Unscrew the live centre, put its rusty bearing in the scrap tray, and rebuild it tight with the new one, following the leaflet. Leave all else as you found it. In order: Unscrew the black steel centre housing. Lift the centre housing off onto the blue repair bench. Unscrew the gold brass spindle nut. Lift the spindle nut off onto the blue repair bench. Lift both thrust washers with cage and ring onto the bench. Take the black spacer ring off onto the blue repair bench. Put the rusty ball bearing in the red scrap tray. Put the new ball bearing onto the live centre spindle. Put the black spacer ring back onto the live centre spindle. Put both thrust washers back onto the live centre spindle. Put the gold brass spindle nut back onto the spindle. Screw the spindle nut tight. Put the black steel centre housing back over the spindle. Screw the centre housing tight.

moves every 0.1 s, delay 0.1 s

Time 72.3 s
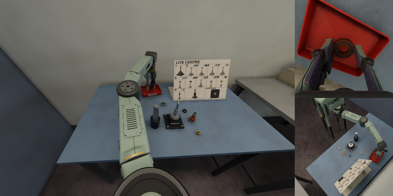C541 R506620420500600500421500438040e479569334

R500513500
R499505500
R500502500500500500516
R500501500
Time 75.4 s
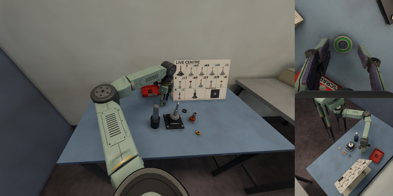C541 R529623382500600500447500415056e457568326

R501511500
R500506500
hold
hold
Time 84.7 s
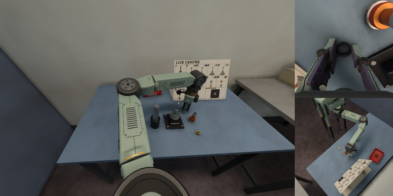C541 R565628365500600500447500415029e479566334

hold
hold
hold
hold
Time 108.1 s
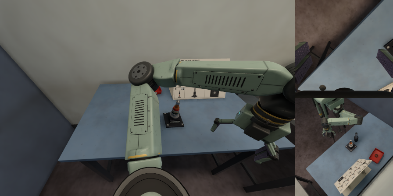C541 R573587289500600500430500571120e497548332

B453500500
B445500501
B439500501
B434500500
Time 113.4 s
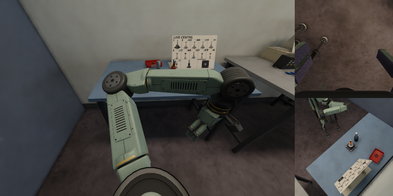C541 R558599308500600500587500549120e472555329

R500518500e501518500
R500517500e500517500
R500516500e500516500
R500515500e500515500
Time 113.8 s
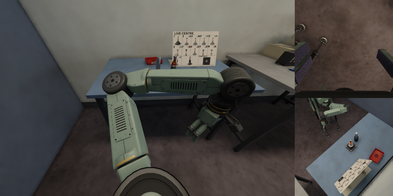C541 R558599308500600500587500549120e472555329

R500516500e500516500
R500517500e500517500
R500517500e500517499
R500519500e501519499
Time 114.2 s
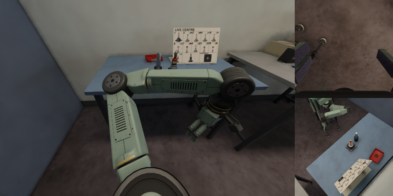C541 R558599308500600500587500549120e472555329

R500520500e501521500
R500521500e501521500
R500521500e500521500
R500522500e500521500
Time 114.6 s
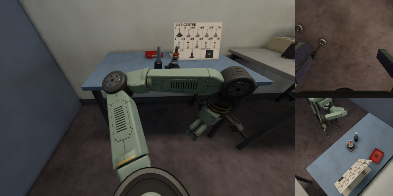C541 R558598308500600500587500549120e472556329

R500520500e500520500
R500519500e500519500
R500519500e500520500
R500521500e500521500
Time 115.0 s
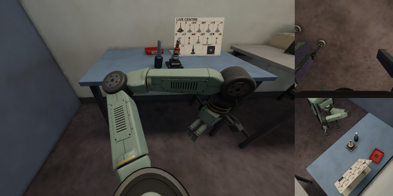C541 R558599308500600500587500549120e472556329

R500520500e500520500
R500518500e501519500
R500515500e501517499
R500510500e501513499
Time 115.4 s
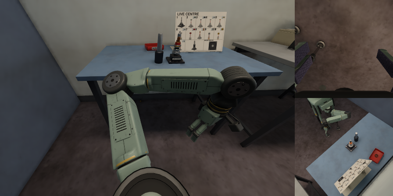C541 R558598308500600500587500549120e472555329

R500506500
hold
R500501500
hold
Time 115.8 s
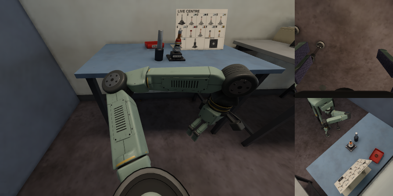C541 R558597308500600500587500549120e472555329

hold
R500502500
R500505500e501506500
R500511500e501511500
R500517500e500516500
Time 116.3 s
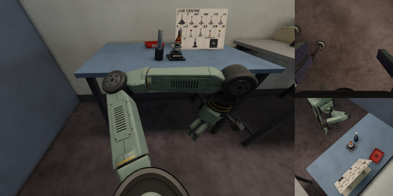C541 R558597308500600500587500549120e472554329

R500521500e500519500
R500525500e500523500
R500524500e500523500
R500524500e500523500
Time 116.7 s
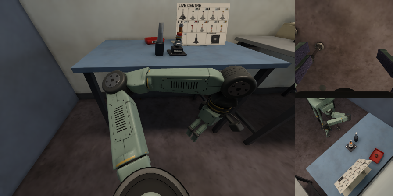C541 R558598308500600500587500549120e472556329

R500522500e500521500
R500519500e500520500
R500520500e500521500
R500521500e500521500
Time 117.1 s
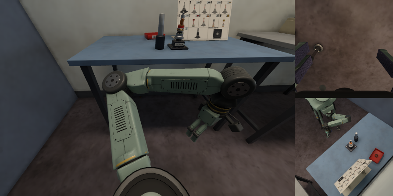C541 R558598308500600500587500549120e472555329

R500522500e500521500
R500520500e500520500
R500519500e500519500
R500518500e500519500
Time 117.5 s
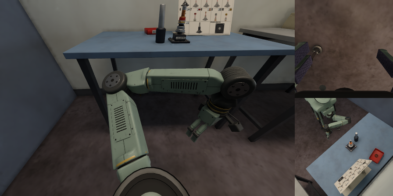C541 R558599308500600500587500549120e472555329

R500519500e500520500
R500520500e500520500
R500520500e500520500
R500521500e500520500
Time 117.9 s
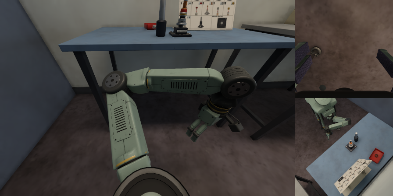C541 R558599308500600500587500549120e472555329

R500519500e500519500
R500516500e501518500
R500511500e501515499
R500507500
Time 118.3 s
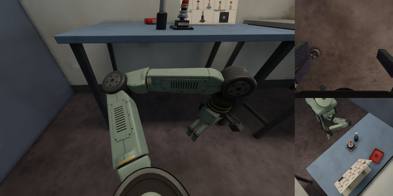C541 R558598308500600500587500549120e472555329

hold
hold
hold
hold
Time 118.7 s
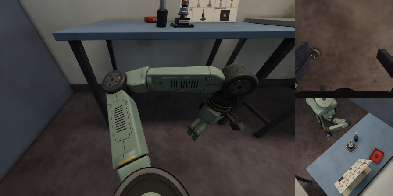C541 R558597308500600500587500549120e472555329

R491516515501502501460
R483531530502503501460e474508492
R479537535503504501460e469507489
R478535535504505501460e473513491
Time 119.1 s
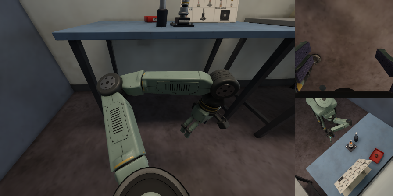C541 R553605316499600502589500546113e467557328

R478536536504505501461
R479537537504504501500
R479537537504504501500
R478536536504504501500
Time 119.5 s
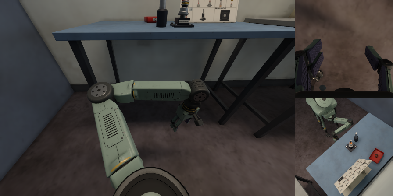C541 R544621331498600507592499540078e456565325

R478536535504504501500
R479536536504504501500
R479537537504504502500
R479536536505504502500
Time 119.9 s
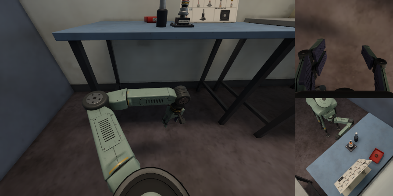C541 R535637347497599512594499534071e449573321

R479536536505505501500
R479536536504505501500
R479536536504504501500
R478536536504504501500e494519495
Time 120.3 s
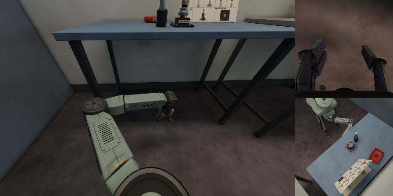C541 R527653362496598517596499527071e446580319

R478535536504504501500e496520496
R478537537504504501500
R479537537504505501500
R479536537505505501500
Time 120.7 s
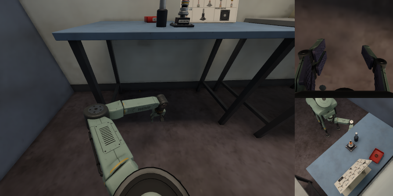C541 R517668377496597522598499521071e444588318

R479536537505504501500
R479536537504504501500
R479535536504504501500
R480534534504504501500
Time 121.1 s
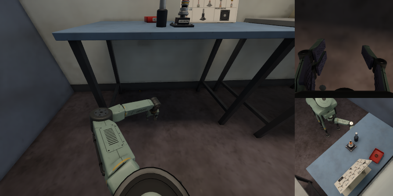C541 R509684393496596527599500515071e447595319

R487521522503503501500
hold
R499499502
hold
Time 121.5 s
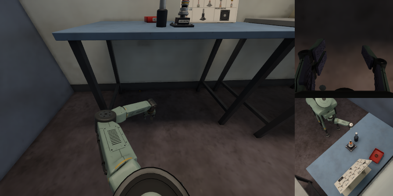C541 R504691400496595530599501511071e450600320

R500500501
hold
B503500500
B509499501
B518498503
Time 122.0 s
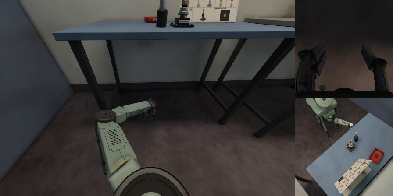C541 R504691400496595530599501511071e450600320

B527497505
B536496507
B544495508
B552494509
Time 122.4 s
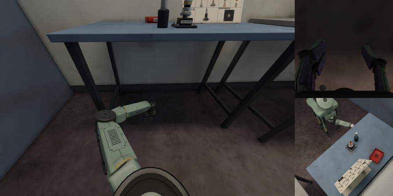C541 R504691400496595530599501511070e450600320

B557494510
B561493511
B566493512
B570493513
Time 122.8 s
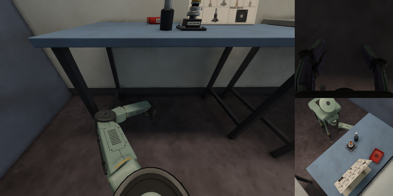C541 R504691400496595530599501511071e450600320

B570493513
B568493512
B567493512
B566493512
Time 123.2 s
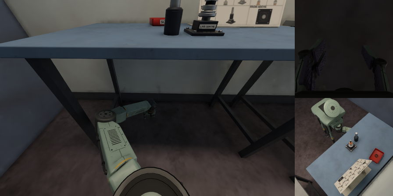C541 R504691400496595530599501511071e450600320

B563493511
B558493510
B551494509
B544495508
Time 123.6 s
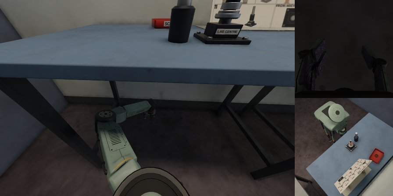C541 R504691400496595530599501511071e450600320

B537496507
B528497505
B517498503
B508499502
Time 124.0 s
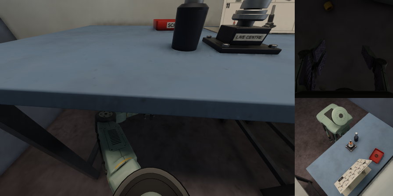C541 R504691400496595530599501511071e450600321

hold
hold
hold
hold
